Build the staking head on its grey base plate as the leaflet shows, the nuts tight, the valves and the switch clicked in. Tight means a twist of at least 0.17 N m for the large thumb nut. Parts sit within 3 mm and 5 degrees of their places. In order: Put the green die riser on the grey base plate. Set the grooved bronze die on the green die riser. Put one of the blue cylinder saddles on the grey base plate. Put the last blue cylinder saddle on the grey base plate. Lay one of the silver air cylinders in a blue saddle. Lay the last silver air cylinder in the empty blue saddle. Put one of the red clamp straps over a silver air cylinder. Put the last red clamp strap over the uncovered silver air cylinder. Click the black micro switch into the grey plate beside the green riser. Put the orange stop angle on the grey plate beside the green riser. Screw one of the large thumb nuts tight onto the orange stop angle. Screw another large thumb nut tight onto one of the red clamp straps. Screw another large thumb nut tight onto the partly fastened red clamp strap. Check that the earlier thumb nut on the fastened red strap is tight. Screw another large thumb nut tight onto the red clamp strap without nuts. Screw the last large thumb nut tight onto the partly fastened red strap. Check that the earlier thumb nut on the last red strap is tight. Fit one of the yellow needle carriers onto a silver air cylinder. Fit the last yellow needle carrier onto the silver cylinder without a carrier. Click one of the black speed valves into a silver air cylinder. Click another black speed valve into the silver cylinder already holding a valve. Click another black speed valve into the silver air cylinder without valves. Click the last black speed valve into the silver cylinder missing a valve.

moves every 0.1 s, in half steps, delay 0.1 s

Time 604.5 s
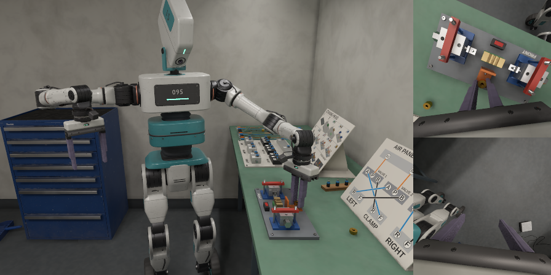C517 R390603497500600500423500436100e333547544 L588646492500600500451499587024e579583567

hold
L500500500
hold
L500504500
L500506500
hold
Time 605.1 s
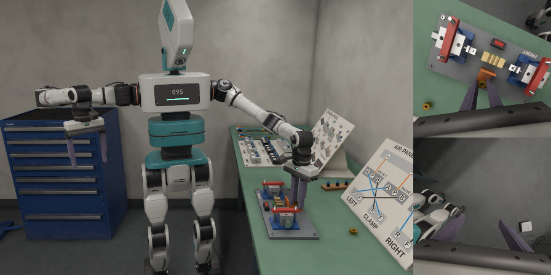C517 R390603497500600500423500436100e333547544 L588646492500600500451500587024e579584567

hold
L500504500500536500500
L500504500500574500500
L500504500500596500500
L500504500500606500500
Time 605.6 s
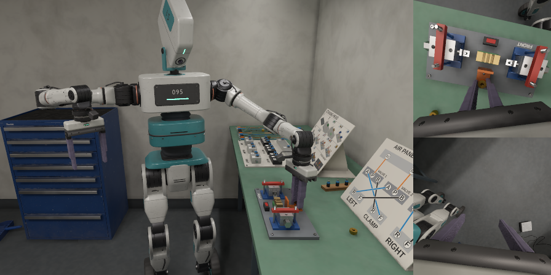C517 R390603497500600500423500436100e333547544 L588646492500600500476500597024e579583567

L500504500500612500500
L500504500500614500500
L501504499500614500500
L501504499500614500500e503496500
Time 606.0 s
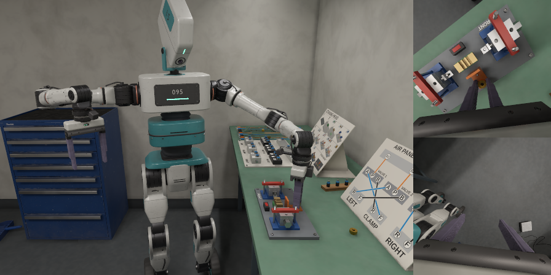C517 R390603497500600500423500436100e333547544 L588646492500600501555499584024e581580567

L501504499500614500500
L501504499500614500500
L501504499500614500500
L501504499500614500500
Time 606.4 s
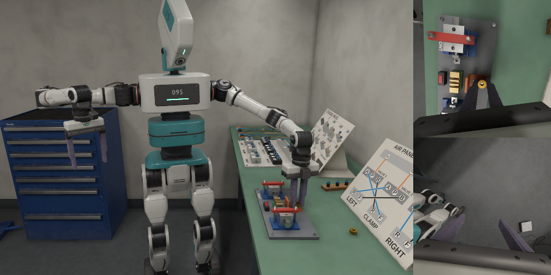C517 R390603497500600500423500436100e333547544 L588646492501600501599499514024e582578567

L501504499500614500500
L501504499500612500500
L501504499500612500500
L501504499500614500500
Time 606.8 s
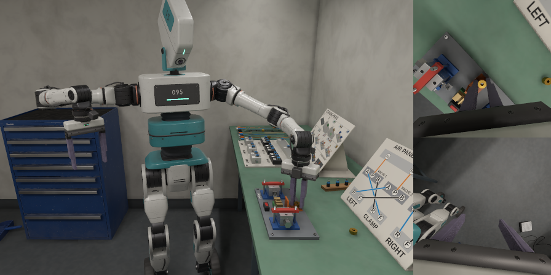C517 R390603497500600500423500436100e333547544 L588647492501600500576499435024e583576567

L501504499500614500500
L501504499500614500500
L501504499500614500500
L501504499500614500500
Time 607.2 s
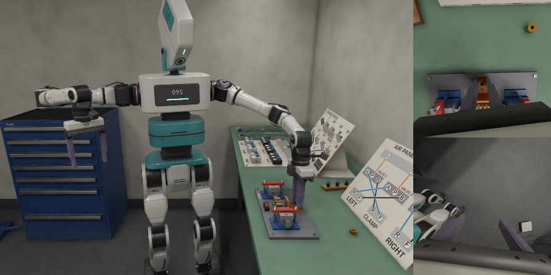C517 R390603497500600500423500436100e333547544 L588647492501600500500500400024e584574568

L501504499500614500500
L501504499500612500500
L500504500500602500500
L500504500500586500500
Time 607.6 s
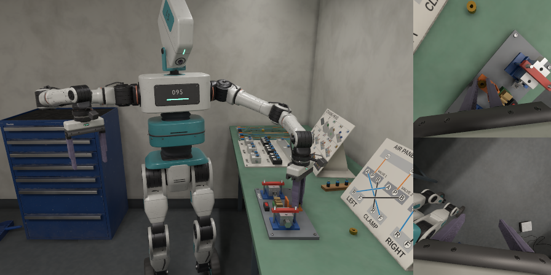C517 R390603497500600500423500436100e333547544 L588647492500600499425500434024e585572568

L500504500500550500500
L501504499500518500500
hold
hold
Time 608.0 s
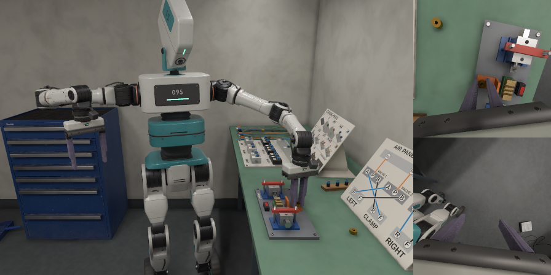C517 R390603497500600500423500436100e333547544 L588647492500600499405499469024e585571567

L500504500500500500510
L500504500500500500507
hold
hold
L499502499500494500500
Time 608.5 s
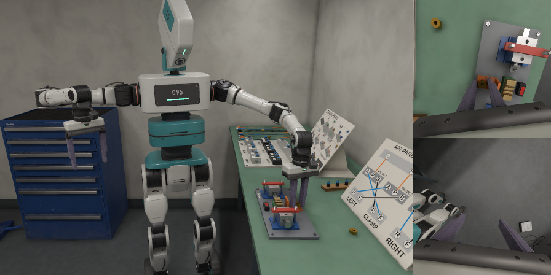C517 R390604497500600500423500436100e333547544 L588647492500600499405500469031e585571567

L500500500500464500500
L500500500500432500500
L500500500500408500500
L500500500500396500500e496512501
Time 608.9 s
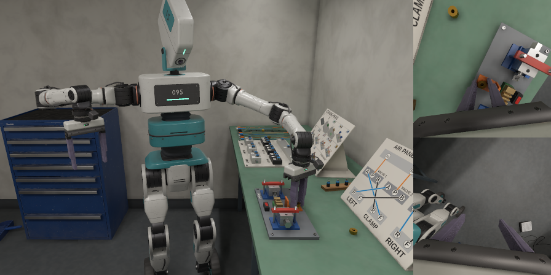C517 R390603497500600500423500436100e333547544 L588647492500600499422500438031e585572567

L500500500500390500500
L500500500500388500500
L500500500500388500500
L500500500500390500500
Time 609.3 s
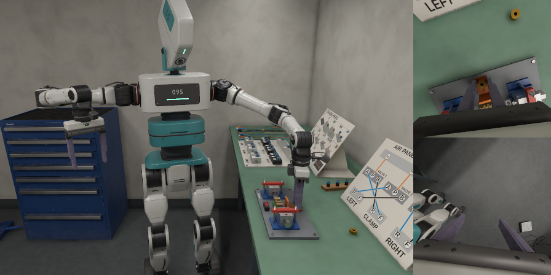C517 R390603497500600500423500436100e333547544 L588647492500600500494500400031e584574568

L501500499500390500500
L500500500500390500500
L500500500500388500500
L500500500500388500500
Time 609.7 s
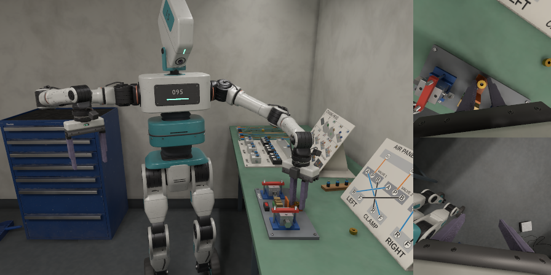C517 R390603497500600500423500436100e333547544 L588647492501600500570500429031e583575567

L500500500500390500500
L500500500500390500500
L501500501500388500500e493516501
L501500501500388500500
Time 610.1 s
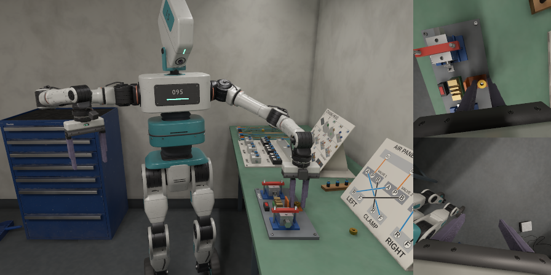C517 R390603497500600500423500436100e333547544 L588647492500600500600500505031e582577567

L500502500501390499500
L499500499501390499500
L499500501500390500500
L500500500499390499500
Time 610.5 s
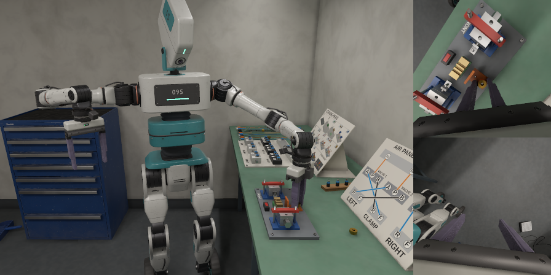C517 R390604497500600500423500436100e333547544 L588647492500600501562499578031e581580566

L500500500500388500500
L497500500500388500500
L500500500501390499500
L500500500500390500500e489516494
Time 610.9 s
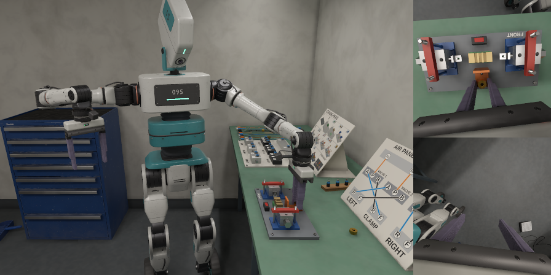C517 R390603497500600500423500436100e333547544 L588647492500600500483500599031e580582567

L500502500500388500500
L500502500500392500500
L500500500500402500500
L500500500500416500483
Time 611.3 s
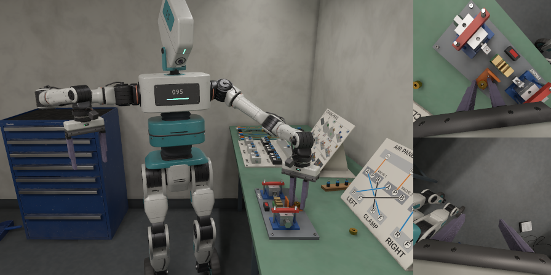C517 R390603497500600500423500436100e333547544 L588647492499600500416500554031e578585567

L500500500500450500500
hold
hold
L500500500500506500500
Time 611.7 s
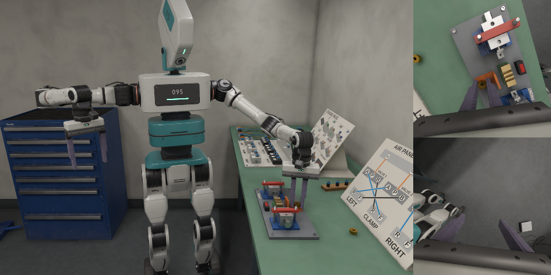C517 R390603497500600500423500436100e333547544 L588647492499600499403500526023e577587567

L500500500500536500500
L500500500500570500500
L500500500500594500500
L500500500500606500500
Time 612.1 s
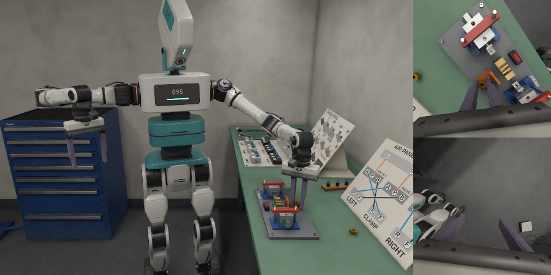C517 R390603497500600500423500436100e333547544 L588647492499600500419500559023e577586567

L500500500500612500500
L500500500500614500500
L501500499500612500500
L501500499500612500500e503494500
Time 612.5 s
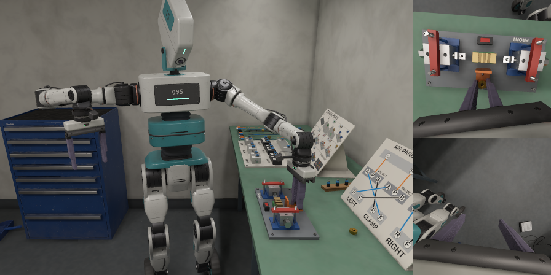C517 R390603497500600500423500436100e333547544 L588647492499600501491499600023e580582567

L501500499500614500500
L501500499500614500500
L501500499499612499500
L501500499499612499500
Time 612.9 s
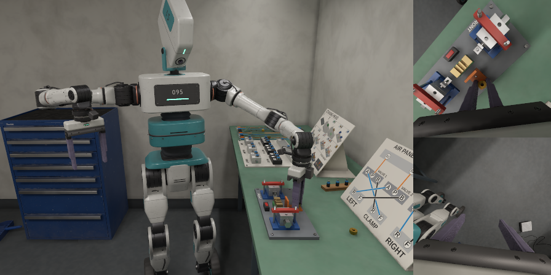C517 R390603497500600500423500436100e333547544 L588647493500600501569499572023e581580567

L501500499500612500500
L501500499500612500500
L501500499500614500500
L501500499500614500500
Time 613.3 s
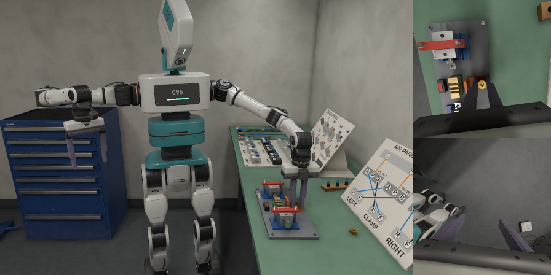C517 R390603497500600500423500436100e333547544 L588647493501600501600499495023e582578567

L500500497500612500500
L500500497500612500500
L500500497499614501500
L500500497499614501500
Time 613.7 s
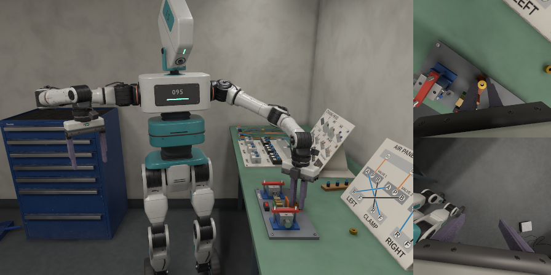C517 R390603497500600500423500436100e333547544 L588647493501600500561499421023e583575567

L500500497500612500500
L499500499500612500500
L499500499500612500500
L499500499500614500500
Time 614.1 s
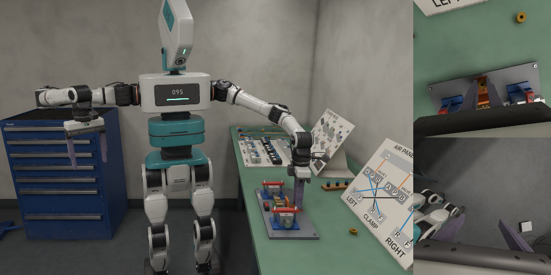C517 R390603497500600500423500436100e333547544 L588647492500600499491499400023e584573568

L499500499500614500500
L499500499500610500500
L500500500500600500500
L500500500500586500500
